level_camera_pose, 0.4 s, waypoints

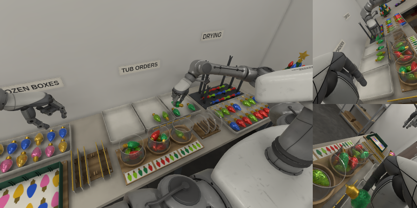R 135 520 670, -14 99 3, -76 -9 -65, 21, tips 14 24 134, 16 74 135, 7 48 68, -12 47 60. L -359 372 367, 11 99 13, -65 17 -74, 28, tips 14 -21 134, 17 -81 136, 7 -47 80, -11 -44 71. Base. Camera 685, 1 62 78, 100 -2 0
R534630418486599503424491435021t500500500i500500500m500500500r500500500 L410593342511599513435517426028t500500500i500500500m500500500r500500500 B500500500

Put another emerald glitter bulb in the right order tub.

R538634391499600500426499433006t501512498i502489498 Lt499500500m500500499
